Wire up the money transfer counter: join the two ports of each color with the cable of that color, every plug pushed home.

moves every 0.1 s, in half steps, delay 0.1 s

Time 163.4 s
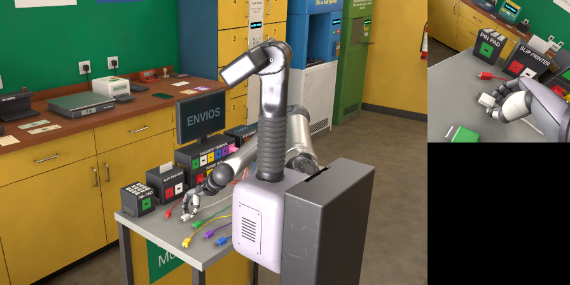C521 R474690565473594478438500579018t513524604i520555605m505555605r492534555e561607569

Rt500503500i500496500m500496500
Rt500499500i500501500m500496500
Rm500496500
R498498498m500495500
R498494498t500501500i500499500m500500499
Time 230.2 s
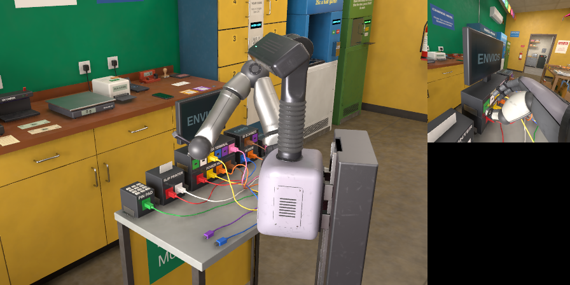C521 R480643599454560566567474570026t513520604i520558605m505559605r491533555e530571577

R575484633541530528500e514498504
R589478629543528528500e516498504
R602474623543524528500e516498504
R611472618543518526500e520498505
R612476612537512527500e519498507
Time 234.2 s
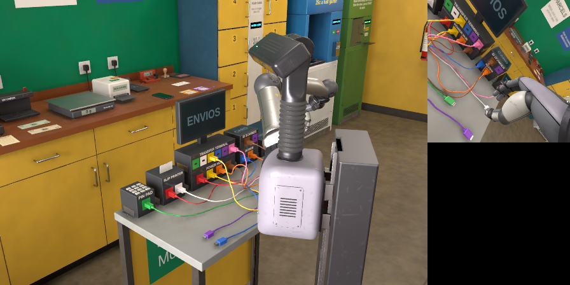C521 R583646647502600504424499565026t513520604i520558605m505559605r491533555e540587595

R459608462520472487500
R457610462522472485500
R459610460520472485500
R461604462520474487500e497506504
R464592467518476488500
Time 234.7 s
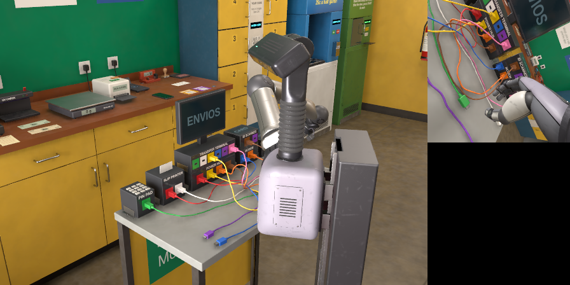C521 R575667641509598518414499550026t513520604i520558605m505559605r491533555e535588595

R475562476
hold
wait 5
R500498500
hold
R500498500
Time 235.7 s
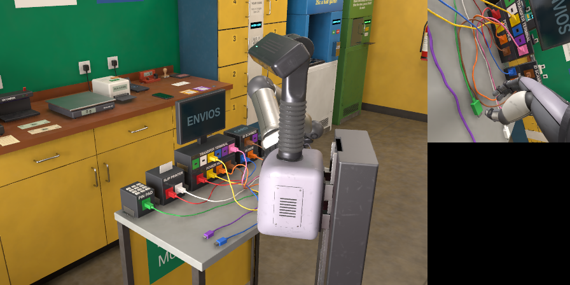C521 R572677637511596525410499543026t513520604i520558605m505559605r491533555e536589596

hold
hold
R508522513500504498500
R519546525502506498500
R522562529502506498500
R517560525
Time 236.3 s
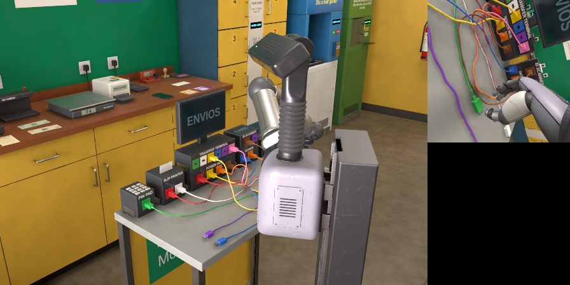C521 R574682640512596525410500544026t513520604i520558605m505559605r491533555e540593599

R510544514
R502528502500502500500
R495514493
R490506486
R485500480
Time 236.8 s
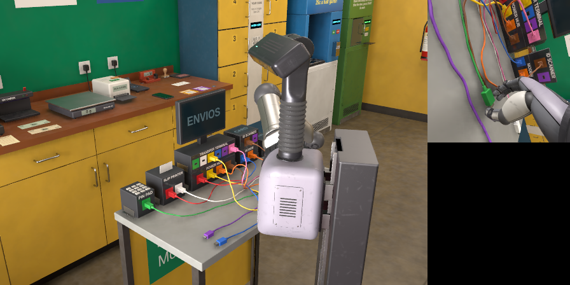C521 R575690642513596525411500546026t513520604i520558605m505559605r491533555e542596602

R481498475
R481498473i501500501
R483498475
R488498482
Ri500501500
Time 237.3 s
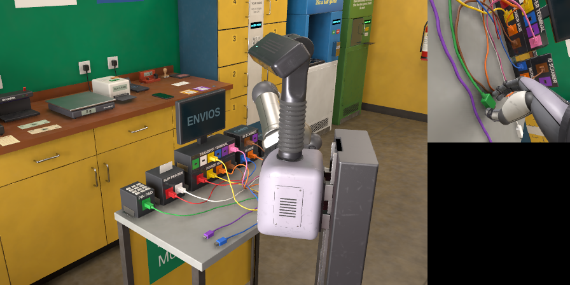C521 R572689638513596525411500546026t513520604i520558606m505559605r491533555e540595600

R497500495
hold
hold
hold
R499500492500486500500
R498500486500474500500
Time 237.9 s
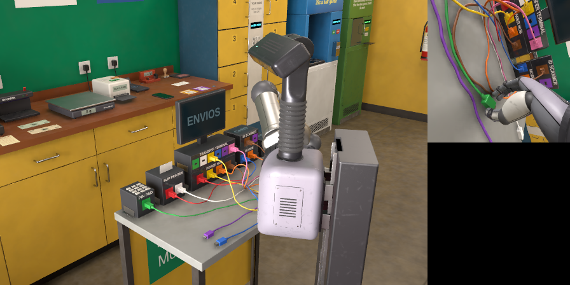C521 R571690637513596525411500546026t513520604i520558605m505559605r491533555e540594600

R498500482500464500500
R499498480500462500500e515508506
R499498480500462500500
R499500480500464500500i501500500
R500500484500474498500
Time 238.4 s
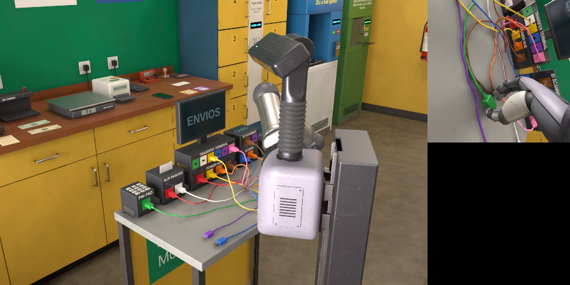C521 R571689634506596528403499525027t513520604i520560606m505559605r491533555e542596601

hold
Ri501497499
Ri501496499
hold
Ri500497500
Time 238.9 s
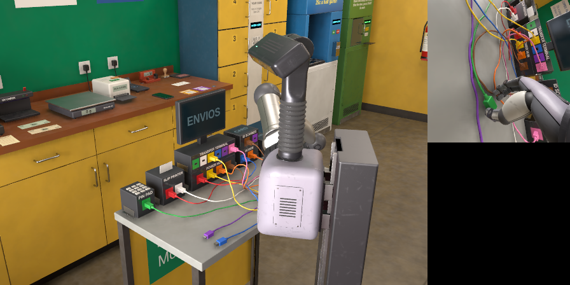C521 R571689632504596528401500513027t513520604i521560605m505559605r491533555e542596602

Ri500497500
R501500492500492500500i500496500
R503500480500478500500
R503500476500474500500i499496499
R502500482500480500500
hold
Ri500499500
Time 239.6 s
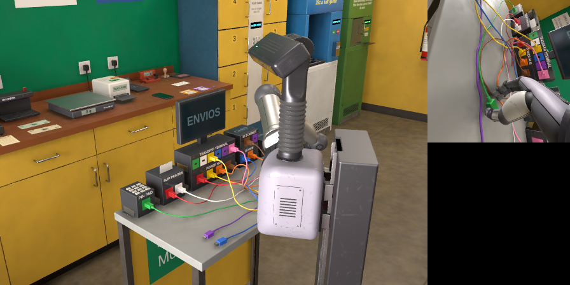C521 R571690630500596529400500501025t513520604i520557605m505559605r491533555e543598602

Ri501500500
hold
Ri500501500
R500500498500502500500
R500500498500504500500t500504500i500497500m500496500
Rt500505500m500495500
R498502498t500505500m500495500
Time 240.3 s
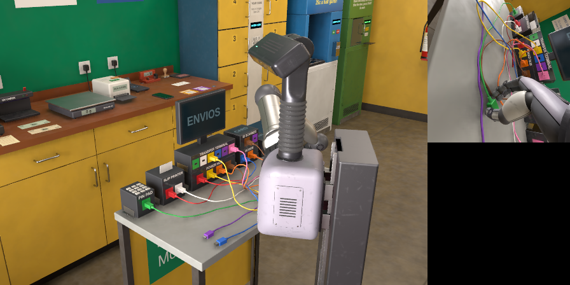C521 R571690629500596529400499502021t513523604i520556605m505556605r491533555e543598602

Rt500504500i500496500m500495500
Rt500504500i500495500m500495500
R500500498t500502500m500495500
Rt500499500m500501500
Rt500508498i500495499m500496498
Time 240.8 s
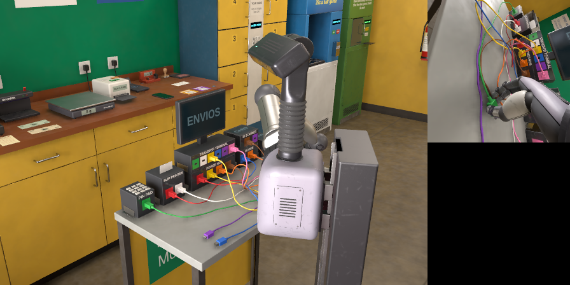C521 R571690629500596529400499502016t513525605i520554606m505552606r491533555e543598602

Rt501516495i499492497m500492496r500500498
R502498498t502521493i499490497m500489496
R503494496r500500497
R501482496
R501470496m499488495r500500498
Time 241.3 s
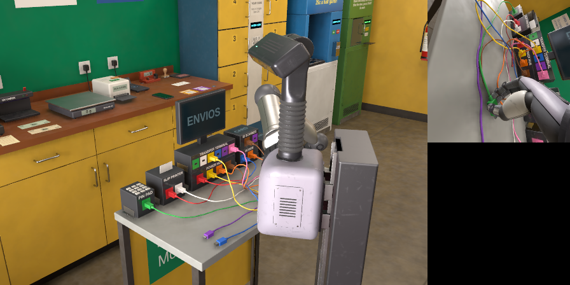C521 R571689629500596529400499502010t514529604i520550605m506553606r491533552e543597602

R498454498i499493498r500500498
R498448498
R498458498r500501498
hold
Rr500501498
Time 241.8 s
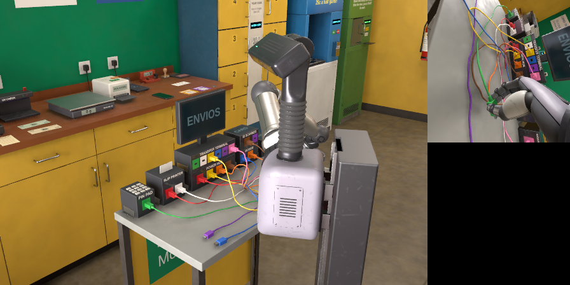C521 R571681629500596529400500502010t514528604i520550605m506552606r491534549e539594600

hold
R498498500
Rr500501499
hold
R496492497500498500500
R483460492500488500500
R468422484500478500500e464458467
R453396475502470500500
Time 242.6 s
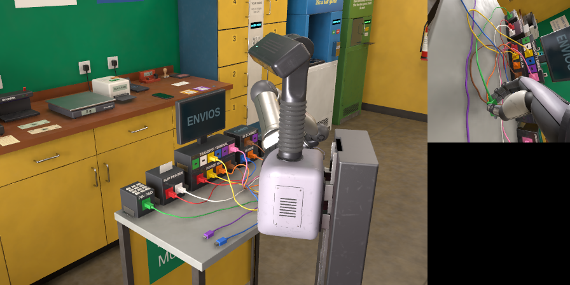C521 R571679629499596528400499500010t514528604i520550605m506552606r491536548e538593599

R442390470502466502500
R428402466502464502500
R415418460500462502500
R399444454500462502500
R390466449500462502500
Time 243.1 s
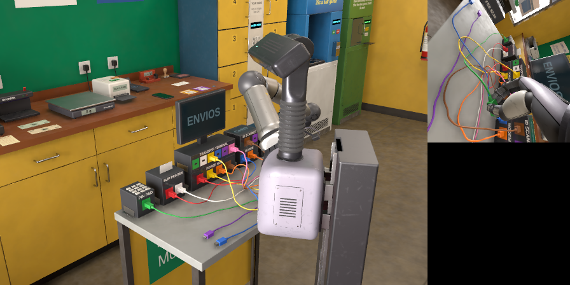C521 R556657622491595528404499474010t514528604i520550605m506552606r491536548e523581585

R384484446502462502500
R384494446502462502500
R384498446501464504500
R382498446499464504500
R382498446499462504500
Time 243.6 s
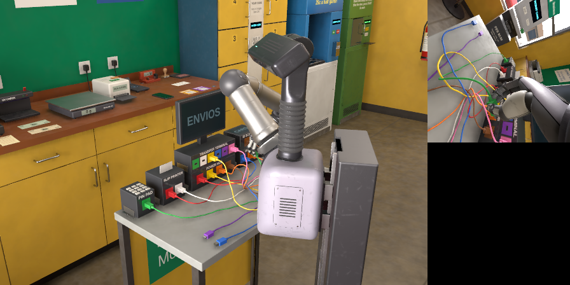C521 R533654613483595526413498451010t514528604i520550605m506552606r491536548e511579572

R382500446500462502500
R382504450502462502500
R382510460502464502500
R383522482502464502500
R388536505501464504500
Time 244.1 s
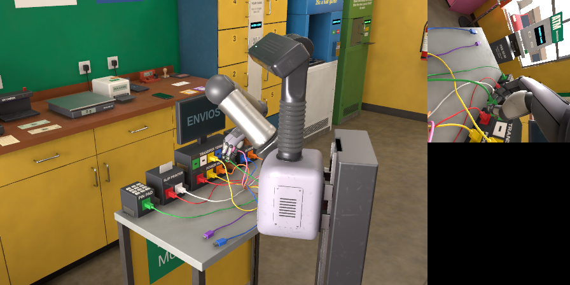C521 R505655601475595520432498427010t514528604i520550605m506552606r491536548e499581554

R408544526499472504500
R431544535500480502500
R460530529
hold
hold
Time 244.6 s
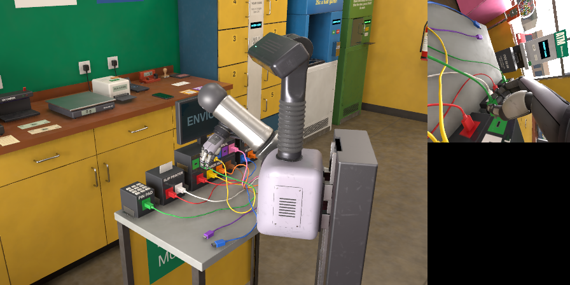C521 R489663607471594515445497417010t514528604i520550605m506552606r491536548e495587559

hold
hold
hold
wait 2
R503498496
hold
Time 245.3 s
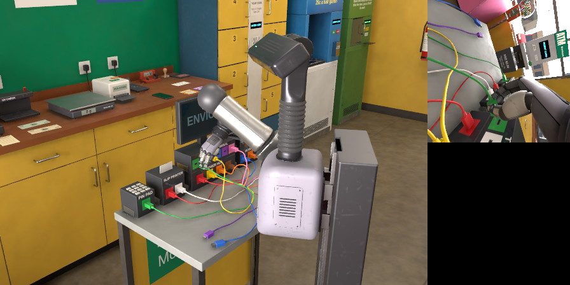C521 R489663607471594516445497417010t514528604i520550605m506552606r491536548e495587559

hold
hold
R491498505
R485498510500502500500
R482498514498502498500
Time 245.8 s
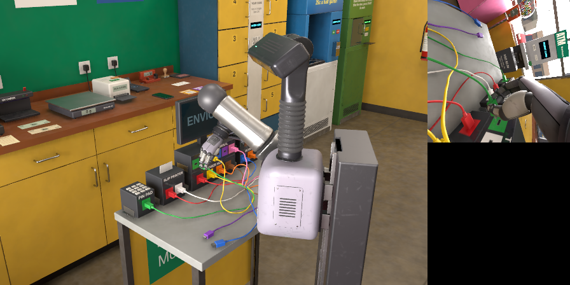C521 R489663607471594516445497417010t514528604i520550605m506552606r491536548e495587559

R484498514
R486498512500498500500
R488498511
R488498511502492500500
R488498513502490500500
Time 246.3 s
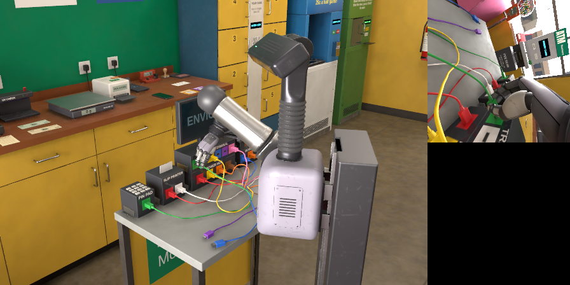C521 R485663610471595515445497416010t515529604i520550605m506553606r491536548e495588561

R490500515500490500500
Rt498516494i498491497r500501499
R492502511
hold
hold
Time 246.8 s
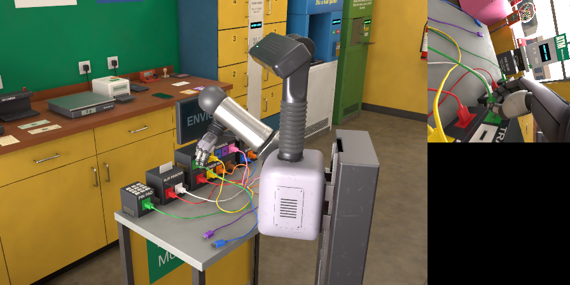C521 R485663610471595513450496414010t517531604i521553606m506554607r491536547e495589563

R500502502502506500500t496514495i497489496m498487494
R505502495502510500500
R512502487502510500500
R514502484502508502500
R512500484502506502500t498516494i499492497
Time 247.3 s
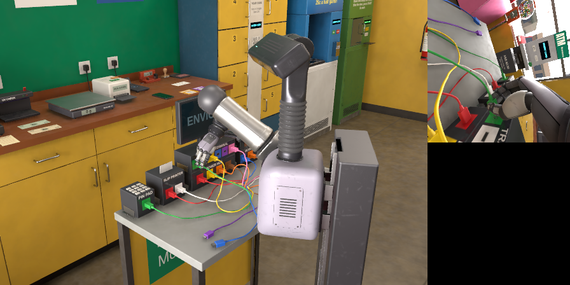C521 R486663610471595514446497416010t514529604i519551605m504553606r491536547e495588561

hold
hold
hold
hold
R495498503497504494500t500518493i499495499
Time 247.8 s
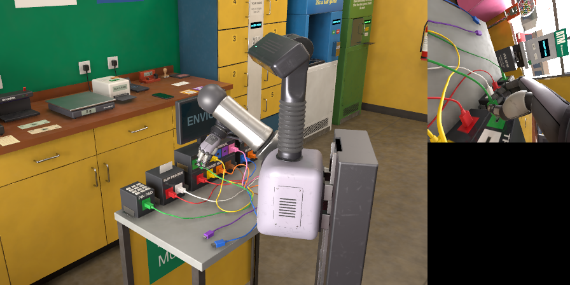C521 R487663608471594516444497417010t512528604i519549604m504553606r491536547e495587560

R491498507495506489500
R488498511495504489500
R488498513497500495500
R490498513498494498500
R488498514500490500500
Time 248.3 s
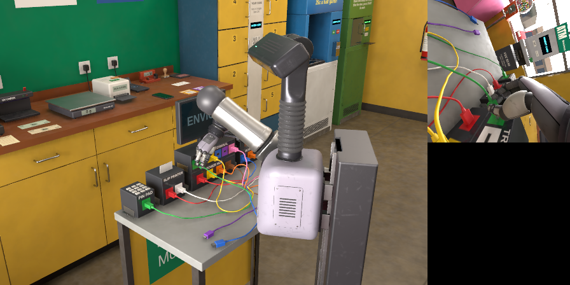C521 R486663610476596514442497418009t513529604i519549605m504553606r491536547e495588560

R488500514502490500500
hold
R486500510502498502500
hold
Rt498516494i498493497
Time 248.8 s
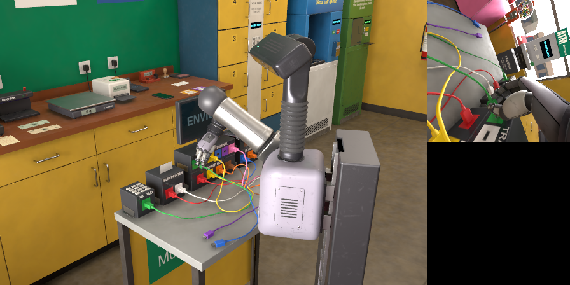C521 R486663610476596512447497415009t514530604i520550605m504554606r491536547e495589562

hold
hold
R496502501502506502500t500516494
R501502494502510502500
R508502487502512500500
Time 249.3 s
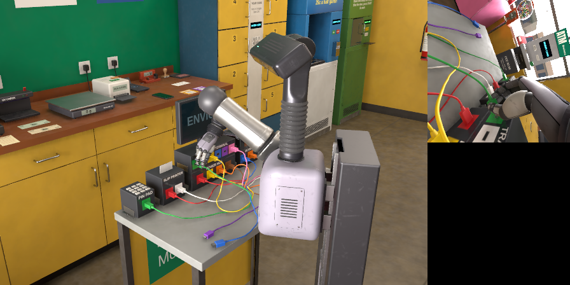C521 R486663610476596512446497416009t514530604i520551605m504554606r491536547e495589562

R512502484
R512500484t500514495i500495499m501489496
hold
R505498495500502500500
R500498498m499488495
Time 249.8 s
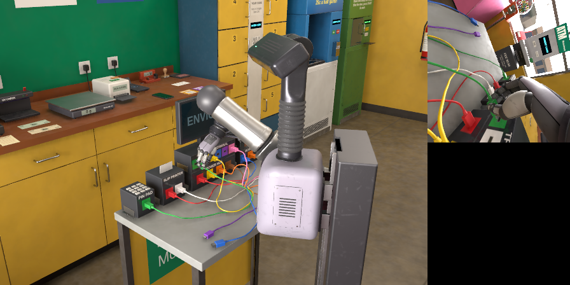C521 R487663608476596514442497418010t514530604i520550605m505554607r491536547e495588559

hold
R500498498
hold
R498496502502500502500t501515494
R493494509501504504500
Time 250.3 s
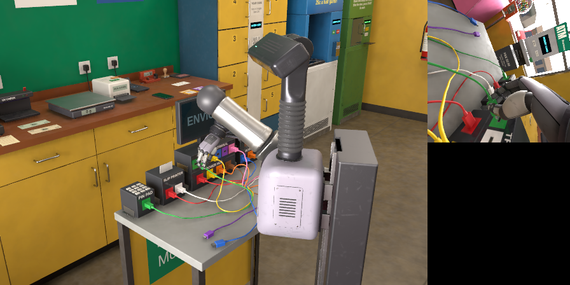C521 R488663608476596514442497419010t514529604i520550605m504553607r491536547e495588559

R490492515
R488494514500502502500t500516494i499495498
R488496513500496500500i499494498
R488498513500490500500t500517493m500488494
R488500514502490500500
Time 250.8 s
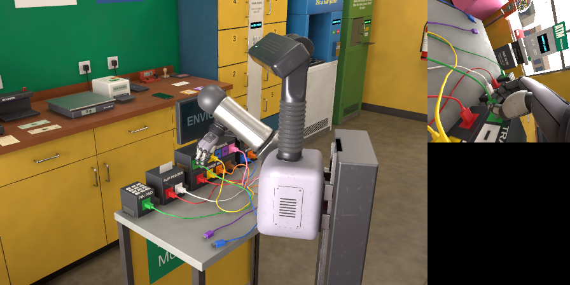C521 R486662610475596514441496419009t515530604i520550605m504553607r491536547e495588561

R488502513502492500500
Rt497514495i497489496
hold
R493502507t495511496m500488495
hold
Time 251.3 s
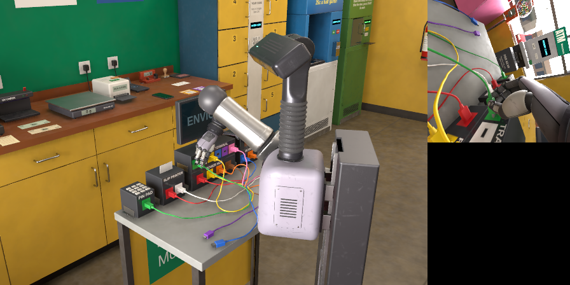C521 R485662611475596513445496416007t517533603i521553606m504553606r491536547e495589562

hold
R498504500502506502500
R505504491502510502500
R510504483502510500500
R513504480500508500500
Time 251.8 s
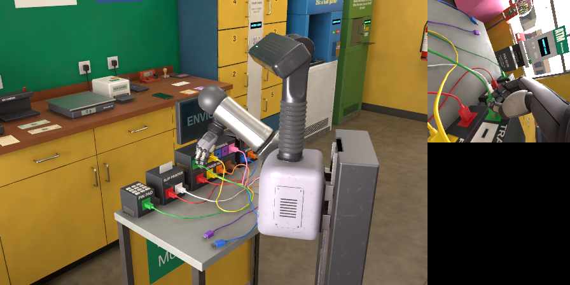C521 R486662611474596514443496418007t516533603i521552606m504552607r491536547e495588562

R511500481t498513495i498493498m500487494
Rt500510496i499498499m501488494
hold
Rt502508497i500500499
Rt503508497m499488494
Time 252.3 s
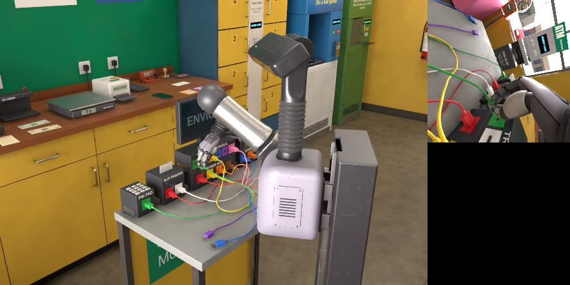C521 R487663608475596514440496420005t511532603i519546604m506553607r491536547e495587559

Ri500500501
Rt503509497i500500501
hold
Rt501510497i500498499m499490495
R507500493
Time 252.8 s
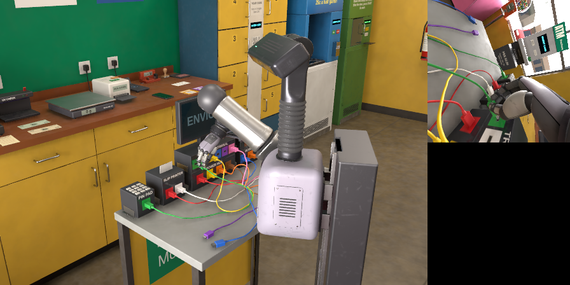C521 R487663608475596514440496420006t513532603i519547604m505553607r491536547e495587559

R530504472
R549516452498500500500t501511496m500489495
R551542450496500497500i499498499
R539570463494500497500
R523590479494500497500t501512495
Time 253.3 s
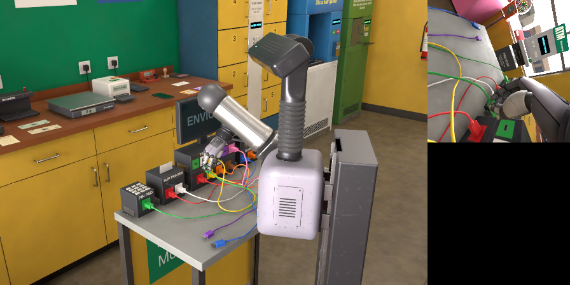C521 R494667602475596513440495420005t513532603i519547604m505553607r491536547e495588559

R512598489494500499500i500497499m500488494
R505588495
R503572496t502513495m500487494
R500550498m499486493
R500532498i499497499
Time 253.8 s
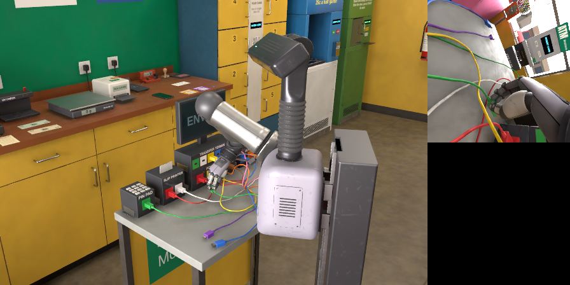C521 R497685600476596510440493420005t513533603i520547604m506553607r491536547e493595567

R500518498t502514495i499496499m499487494
Rt501510496i499497499m499491496
Rt501503499i500499500m500497499
Rt500499500i500501500m500501500
Rt501498500i501503500m501503500
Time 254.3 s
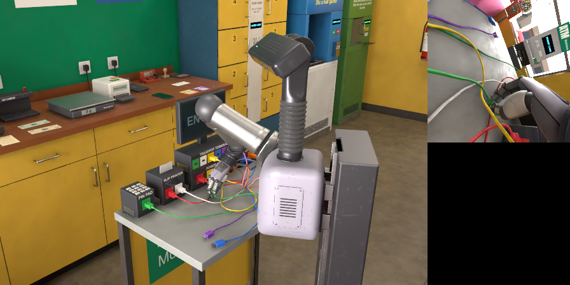C521 R497688600475596510440493420006t512531603i519547604m505553607r491536547e493598569

Rt501497500i501504500m501505500
Rt501496500i501505500m501507500
R500504498500500498500t501491501i500511502m500507500r500499504
Rt501491500i500512501m500504499
Rt500493501i500507501m499500499r500499504
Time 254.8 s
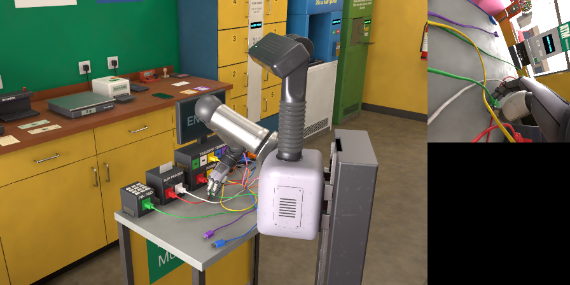C521 R496689600476596510440493420018t512526604i520553604m506560606r491536547e493598569

Rt500498500i500501500r500499504
R500494498i500498500m500498499r500499504
R500486498t500501500m500498500r500499504
R500472498m500499500
R500456498
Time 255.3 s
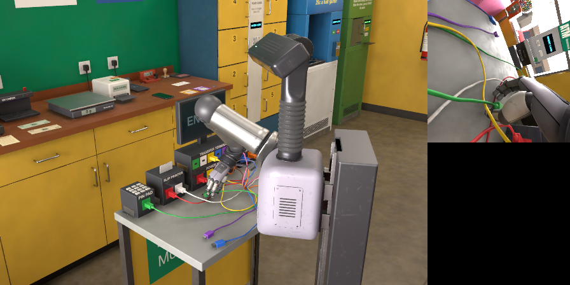C521 R496688600476597510440494420026t513520604i520559605m505559605r491534555e493597568

R500442498
R500436498
R500442498
R500460498
hold
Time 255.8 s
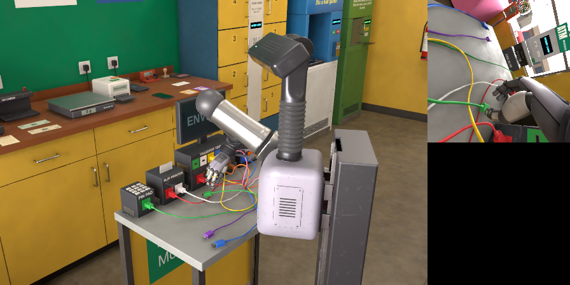C521 R496678600476597510440494420026t513520604i520559605m505559605r491534555e494591564

hold
hold
hold
hold
R497498494499488494500
R495498491496476487500
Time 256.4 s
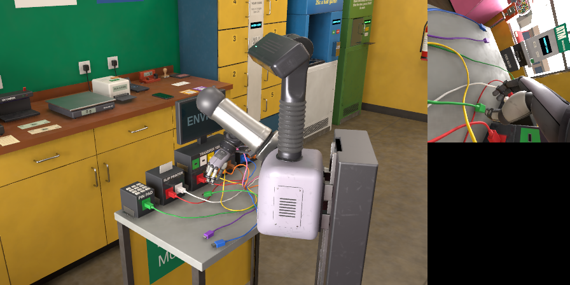C521 R496675600477597510441494419026t513520604i520559605m505559605r491534555e494590562

R492496487494468483500
R490496486493466481500
R490496486493464481500
R490496486493464481500
R492496487492464483500
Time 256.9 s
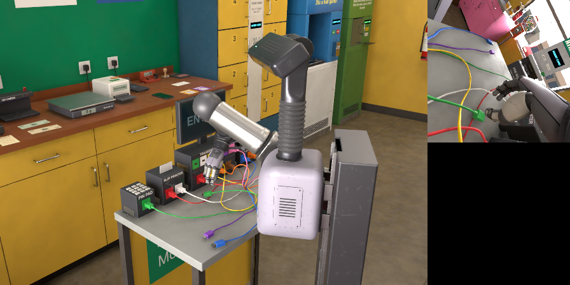C521 R495675597487599501460496408026t513520604i520559605m505559605r491534555e491593560

R492496487492464483500
R492496485492464483500
R492496485494466483500
R493496489496476487500
hold
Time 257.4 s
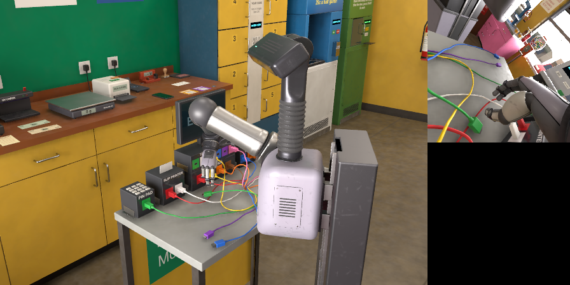C521 R493675595501600494484494401026t513520604i520559605m505559605r491534555e488597557

hold
hold
R505524519502500502500
R509550538501498504500
R504568543501498504500
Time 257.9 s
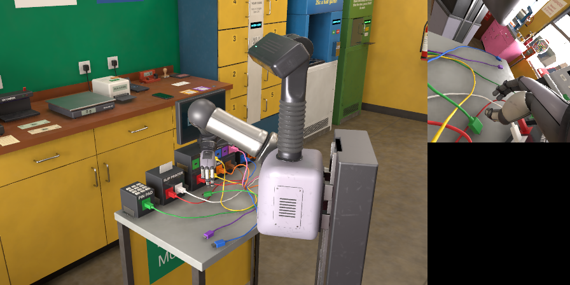C521 R493676596502600494487494401026t513520604i520559605m505559605r491534555e488598557

R498566532
R494550513
R496532501
hold
Rt500503500i500497500m500496500
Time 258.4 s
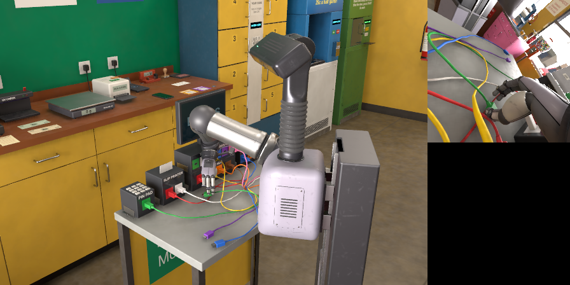C521 R494686601500600495488495401026t513520604i520559605m505559605r491534555e487606565

Rt500504500i500496500m500495500
R495512503t500504500m500495500
Rt500504500i500496500m500495500
Rt500504500i500496500m500495500
Ri500496500m500495500
